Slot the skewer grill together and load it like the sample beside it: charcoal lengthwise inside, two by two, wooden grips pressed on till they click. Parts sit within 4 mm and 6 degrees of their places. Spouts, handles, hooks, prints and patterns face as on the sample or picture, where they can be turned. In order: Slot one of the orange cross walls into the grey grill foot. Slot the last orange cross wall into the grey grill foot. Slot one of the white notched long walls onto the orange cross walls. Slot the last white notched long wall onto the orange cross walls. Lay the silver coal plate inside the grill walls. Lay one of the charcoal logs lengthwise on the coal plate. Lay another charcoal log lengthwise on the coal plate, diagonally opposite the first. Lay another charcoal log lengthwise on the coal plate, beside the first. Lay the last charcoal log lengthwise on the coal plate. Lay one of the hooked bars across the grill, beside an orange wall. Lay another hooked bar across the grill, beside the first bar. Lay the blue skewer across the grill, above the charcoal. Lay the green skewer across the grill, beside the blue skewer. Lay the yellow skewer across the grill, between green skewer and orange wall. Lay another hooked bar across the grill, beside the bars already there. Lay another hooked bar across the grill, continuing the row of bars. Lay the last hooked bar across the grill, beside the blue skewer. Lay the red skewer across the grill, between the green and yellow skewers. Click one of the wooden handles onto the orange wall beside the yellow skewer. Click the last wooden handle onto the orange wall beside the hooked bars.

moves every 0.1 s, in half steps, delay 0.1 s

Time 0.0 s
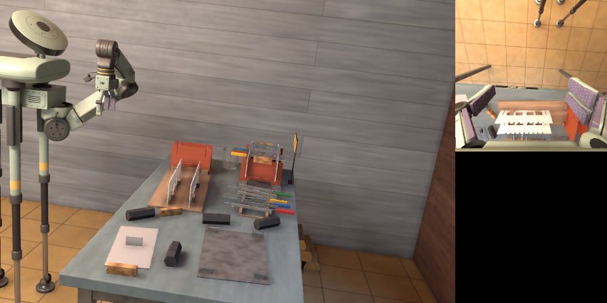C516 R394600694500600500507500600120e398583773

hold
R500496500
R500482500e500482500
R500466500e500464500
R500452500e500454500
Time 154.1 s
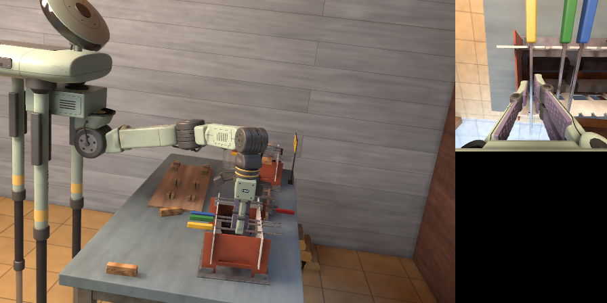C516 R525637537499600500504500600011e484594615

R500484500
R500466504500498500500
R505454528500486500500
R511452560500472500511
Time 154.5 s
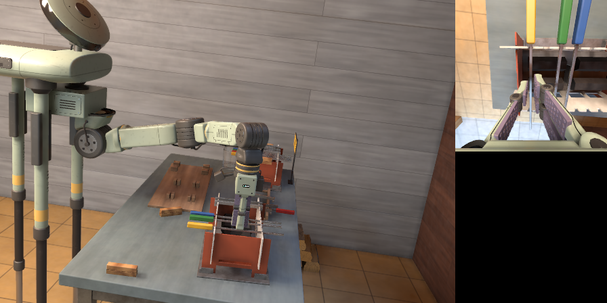C516 R525633538499600500502500600011e483593614

R518468588500456500500
R519486602500444500500
R521498612500438500500
R520502610500438500500
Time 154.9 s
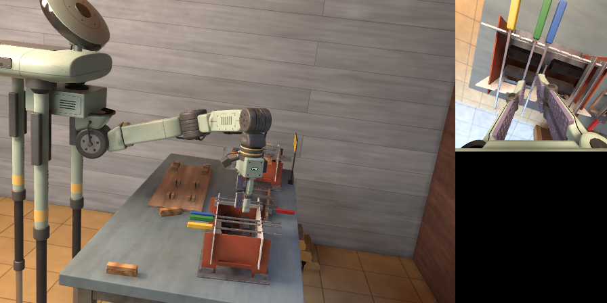C516 R529627556500600500468500595022e485589630

R520504610501438502500
R522504610501438502500
R521502612501438502500
R519502609501440502500
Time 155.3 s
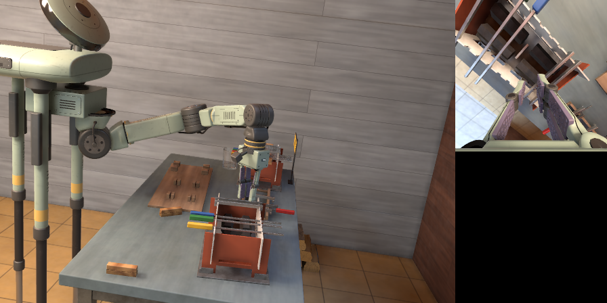C516 R533628580500600500430500571022e485588651

R520502610500438500500
R521502608500438500500
R521502612500438500500e477504572
R521502612501438502500
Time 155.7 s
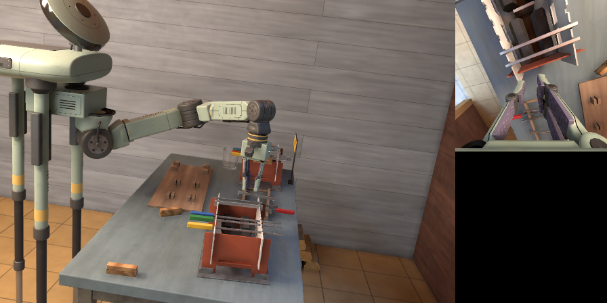C516 R537628603500600499406500533022e481587668

R520502610501438502500
R521502612503438501500
R521502608502440499500
R521502608500438500500
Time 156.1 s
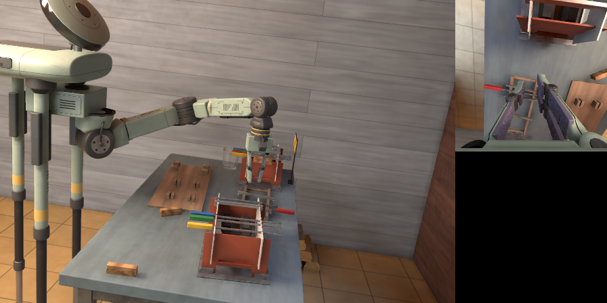C516 R542628627500600500401500488022e475588682

R521504612500438500500
R521506612500438500500
R521510608502440499500
R521516608502438499500
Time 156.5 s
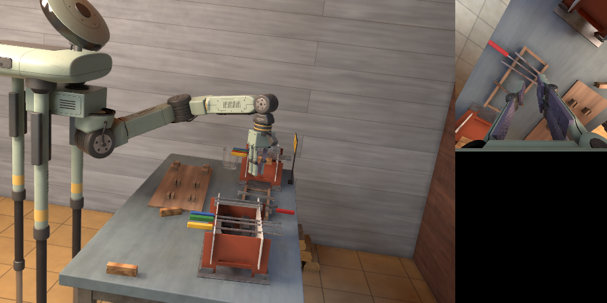C516 R546629650500600499416499446022e469588691

R518530605502438499500
R517546598500438500500
R515564582500440500500
R512576564500446500500
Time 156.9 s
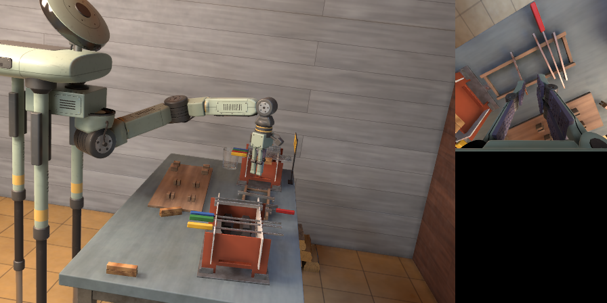C516 R550637672500600499449499414022e465590697

R508576538502462499500
R503566518502478499500
R500550504
R500532500
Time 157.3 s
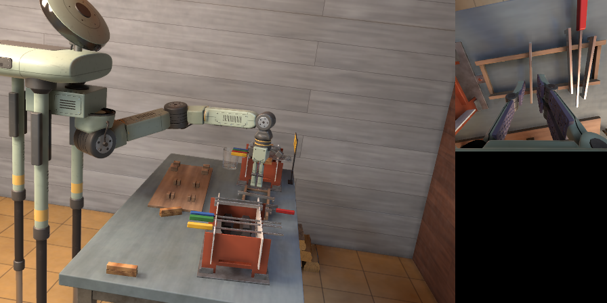C516 R551652679500600500472500404022e464597701

R499516498
hold
hold
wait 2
R502516499500498500500
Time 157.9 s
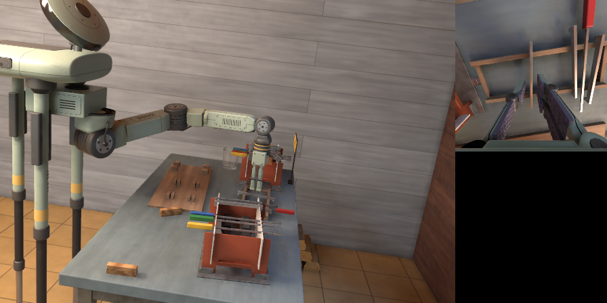C516 R551655679500600500472500404022e464599701

R503532501
R503538501
R500532500500500500478
R500520500
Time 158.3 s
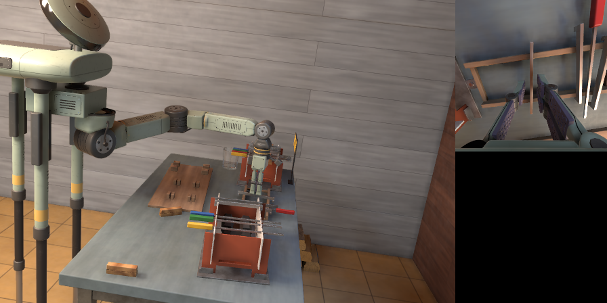C516 R552660679500600500473500404022e464602702

R500510500
hold
hold
hold
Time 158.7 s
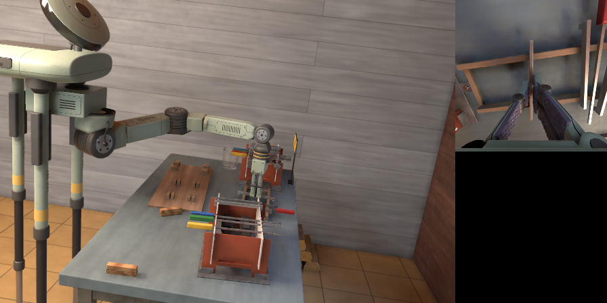C516 R552663679500600500473500404006e464603702

hold
hold
R500484500
R499468498
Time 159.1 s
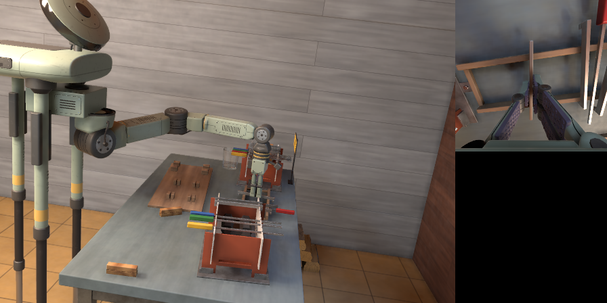C516 R552663679500600500473500404005e464603702

R497442488500498500500
R494428474500496500500
R488424447500494500500
R481432426500494500500
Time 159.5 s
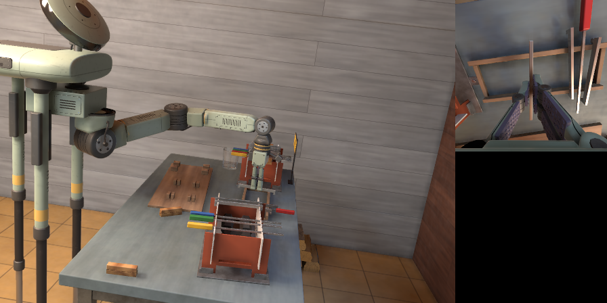C516 R551653676500600500474500403005e464598701

R477446408501494502500
R477460404501494502500
R474468396498494501500
R475470398498494501500
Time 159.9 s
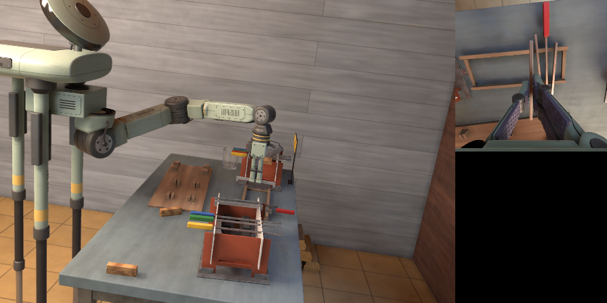C516 R547641658500600500478500402005e465590697

R474472396498494501500
R475474394500494500500
R475476398500492500500
R473474394500492500500
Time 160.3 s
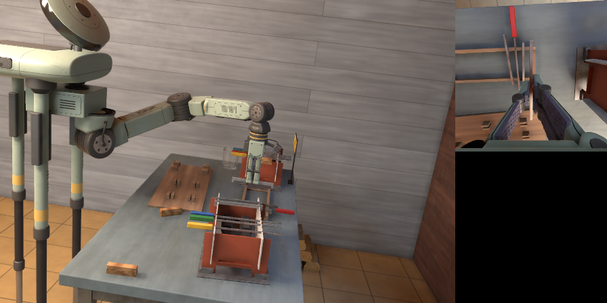C516 R541635637500600500483500401005e469586690

R475472398500494500500
R473472394498494501500
R475474398498494501500
R474474396500494500500
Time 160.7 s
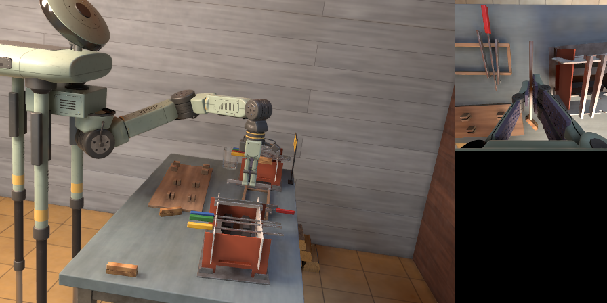C516 R536629614500600500488500401005e474581679

R476474396500494500500
R474474396499494498500
R475480400497492499500
R478488406
